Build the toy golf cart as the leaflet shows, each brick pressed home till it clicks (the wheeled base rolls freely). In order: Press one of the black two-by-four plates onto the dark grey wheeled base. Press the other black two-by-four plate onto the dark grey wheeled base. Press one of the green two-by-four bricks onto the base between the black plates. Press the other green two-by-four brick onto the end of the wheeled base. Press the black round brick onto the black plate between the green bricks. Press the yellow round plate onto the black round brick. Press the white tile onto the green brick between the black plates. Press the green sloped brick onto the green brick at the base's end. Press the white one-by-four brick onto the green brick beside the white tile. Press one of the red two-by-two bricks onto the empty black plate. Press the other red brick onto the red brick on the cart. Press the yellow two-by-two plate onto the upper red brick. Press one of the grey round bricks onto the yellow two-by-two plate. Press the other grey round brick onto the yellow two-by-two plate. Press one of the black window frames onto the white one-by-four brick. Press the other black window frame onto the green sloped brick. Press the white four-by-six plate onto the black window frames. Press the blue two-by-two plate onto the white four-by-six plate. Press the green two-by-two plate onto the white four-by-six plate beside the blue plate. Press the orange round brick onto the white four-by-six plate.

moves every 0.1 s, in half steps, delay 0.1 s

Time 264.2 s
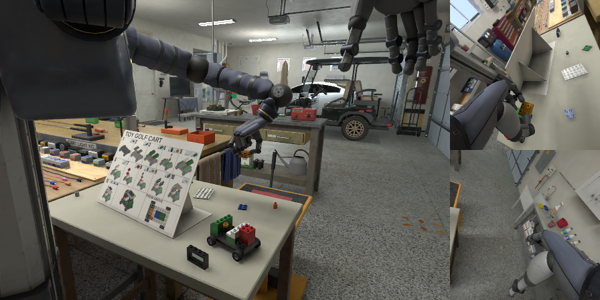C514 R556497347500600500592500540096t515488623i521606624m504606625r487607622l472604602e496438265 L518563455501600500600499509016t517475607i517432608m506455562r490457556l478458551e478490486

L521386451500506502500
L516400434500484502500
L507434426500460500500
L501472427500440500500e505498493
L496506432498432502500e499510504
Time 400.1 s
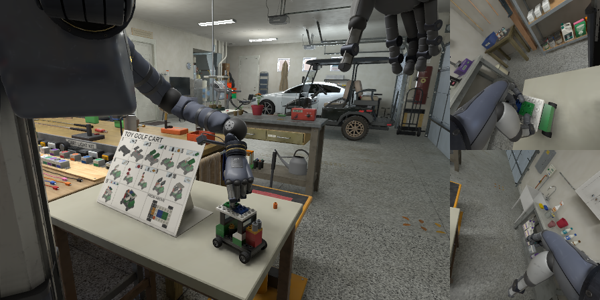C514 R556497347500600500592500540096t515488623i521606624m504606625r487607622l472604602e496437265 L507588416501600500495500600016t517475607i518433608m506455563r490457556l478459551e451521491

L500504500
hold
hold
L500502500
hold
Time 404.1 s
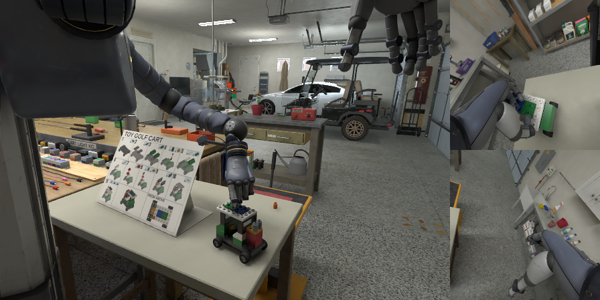C514 R556497347500600500592500540096t515488623i521606624m504606625r487607622l472604602e496437265 L508587416501600499494501600019t517477607i517430608m506456574r490458564l478461559e451522491

L540466552500470502500r500501501
L560470577500456502500r500501501
L573480596500446500500
L575490603500444500500
L577502603500444500500e498486510
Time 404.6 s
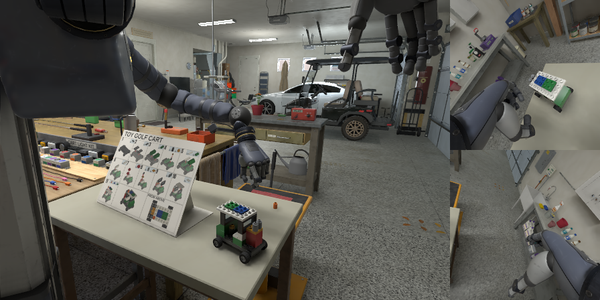C514 R556497347500600500592500540096t515488623i521606624m504606625r487607622l472604602e496437265 L522580435501600499458501591019t517477607i517430608m506457574r490460566l478461560e447517496

L576514601502444500500e506490503
L574528598502444500500e511502494
L573544594500446498500e519512483
L564562584500452498500
L555584571502458500500
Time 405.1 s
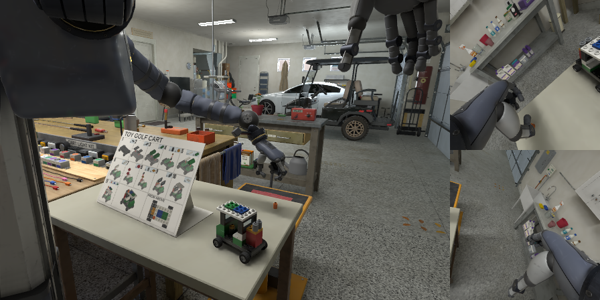C514 R556497347500600500592500540096t515488623i521606624m504606625r487607622l472604602e497437265 L543587462500600499418501557019t517477607i517430608m506457574r490460566l478461560e449516496

L540594552502468500500
L523586528502482498500
L510570512502492498500
L502550502
L500530500
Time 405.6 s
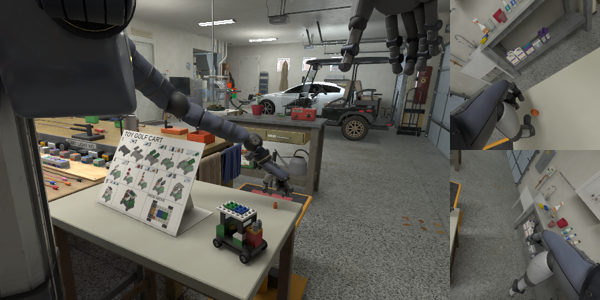C514 R556497347500600500592500540096t515488623i521606624m504606625r487607622l472604602e497437265 L550608473500600500408500539019t517477607i517430608m506457574r490460566l478461560e458525483

L498514500500500500500
L500502498
hold
hold
hold
L498506500t500497500i500503500
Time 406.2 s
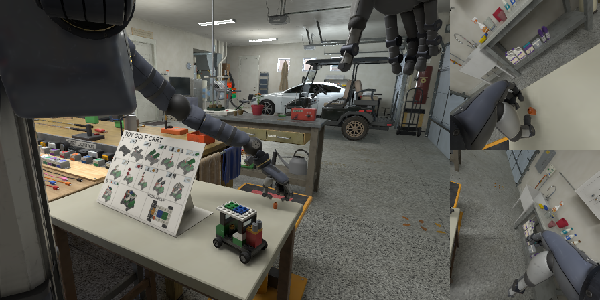C514 R556497347500600500592500540096t515488623i521606624m504606625r487607622l472604602e497437265 L550611473500600500408500539019t517477607i517430608m506457574r490460566l478461560e459526480

L498512500t500497499i500503499l501500499
L498518500t500498500i500502500l501500500
L498522500t500498499i500502499l500500499
L498522498t500499500i500500501l500500501
L500520500t500498499i500503499m500500499l500500499
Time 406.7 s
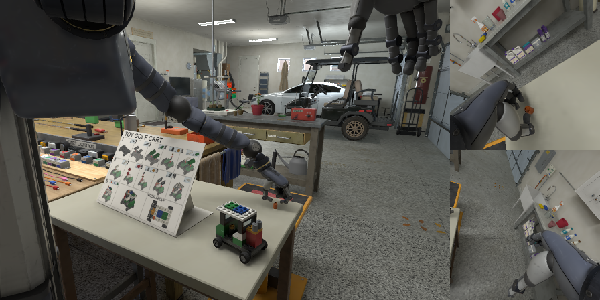C514 R556497347500600500592500540096t515488623i521606624m504606625r487607622l472604602e497437265 L550615473500600500408500539014t517474606i517432607m506457574r490460566l479461559e460528477

L500512500t500501501i500500501m500500501l501500500
Lm500500501
hold
hold
Lt500495500i500505500
hold
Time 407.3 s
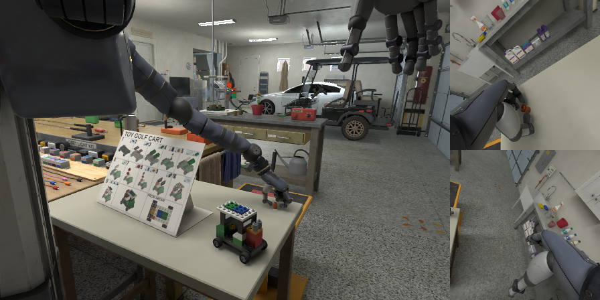C514 R556497347500600500592500540096t515488623i521606624m504606625r487607622l472604602e497437265 L550617472500600500408500539014t517474607i517433608m506457575r490460566l479461559e462529475

Li500506500
Li501506500
Lt500499500i501506500
Lt500498500i501506500
Lt500499498i500503498m500500499
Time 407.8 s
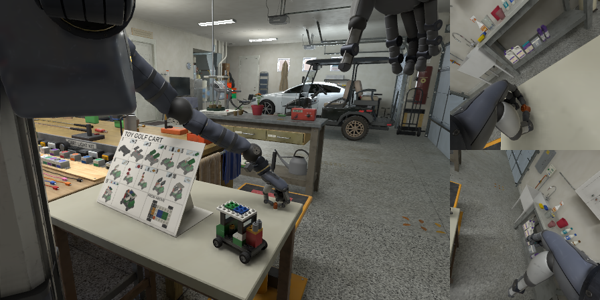C514 R556497347500600500592500540096t515488623i521606624m504606625r487607622l472604602e497437265 L550617472500600500408500539006t517469607i518440609m506457575r490460566l479461559e462529475

Lt501495497i501505496m500500497r500500497l500500498
Lt501491495i501507494
Lt501492496m500500497r500500497l501500497
Lt501491496i502510495m500500497r500500497
Li502511495m500500497l501499498
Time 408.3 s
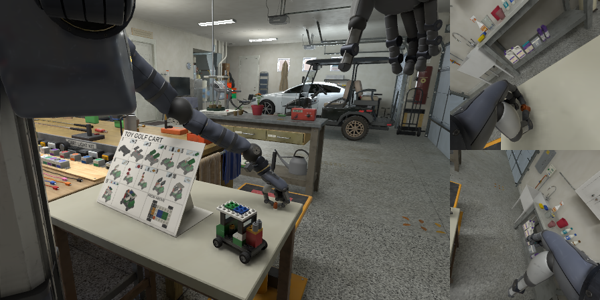C514 R556497347500600500592500540096t515488623i521606624m504606625r487607622l472604602e497437265 L550617473500600500408500539003t518467606i518441608m506457572r490460563l479461557e462529475

Lm500500497r500500497l500500498
hold
Lm500500497r500499497l500500498
L500496500502500500500
L500488500504500501500m500500497r500499498l500499498
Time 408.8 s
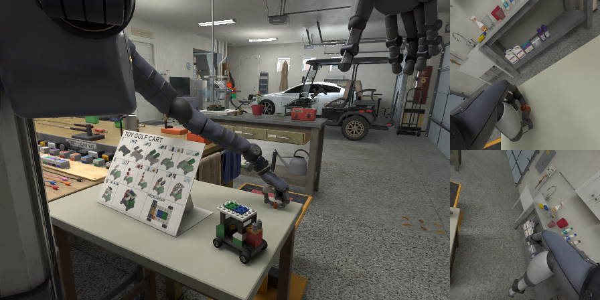C514 R556497347500600500592500540096t515488623i521606624m504606625r487607622l472604602e497437265 L550617472500600500408500539003t518467606i518441609m506456566r490459559l479460553e462529475

L498474500504500501500
L497458495504502501500
L493432484504510501500m500499498r500499499l500499499e478466557
L485404467504518501500
L473396445504530501500
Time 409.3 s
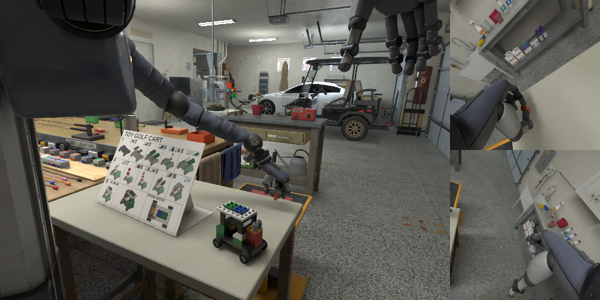C514 R556497347500600500592500540096t515488623i521606624m504606625r487607622l472604602e497437265 L550607471500600504409498542003t518467606i518441609m506456564r490459557l478459552e458524484

L463406420504540501500m500499500r499499499l500499499
L456426403504548501500
L452446392504556501500
L449464385502560500500e513490498
L447480383502560500500e520496489
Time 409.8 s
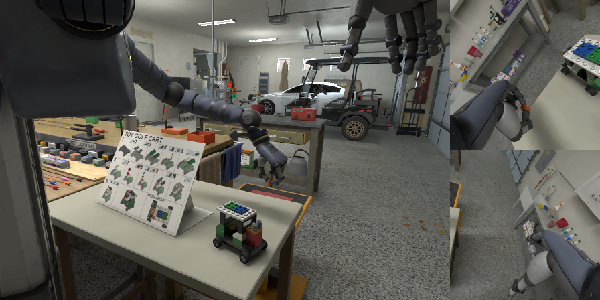C514 R555497347500600500592500540096t515488623i521606624m504606625r487607622l472604602e497437265 L538584446503600509436495577004t518467606i518441609m506455563r490457556l478458551e453516494

L446492381502560498500e528504479
L444500380502562498500
L451506396502556498500
L463512420502542498500
L475514447502528498500
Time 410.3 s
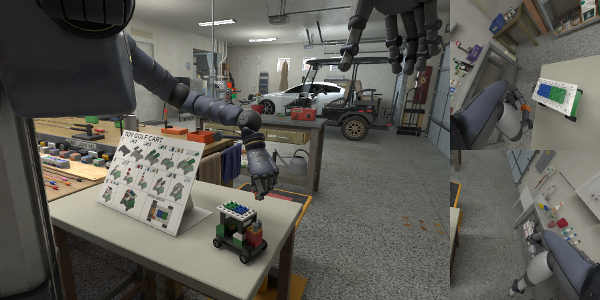C514 R555497347500600500592500540096t515488623i521606624m504606625r487607622l472604602e497437265 L524583416510599508484493599004t518467606i518441609m506455563r490457556l478458551e460517488

L485514471502516498500
L492512486501508496500
L497508495501504496500
hold
hold
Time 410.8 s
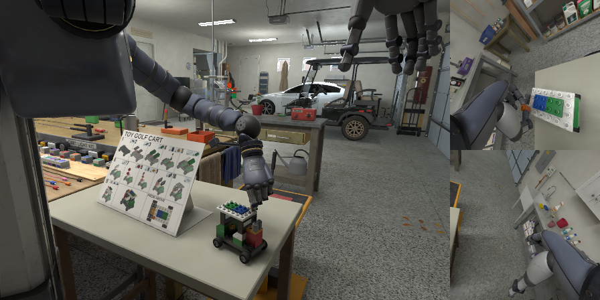C514 R556497347500600500592500540096t515488623i521606624m504606625r487607622l472604602e497437265 L522586410513599509496491600004t518467606i518441609m506455563r490457556l478458551e462520484

hold
L500500498502498500500
L498500498
L498502500
L500504502t500492496i502511493
L500504502
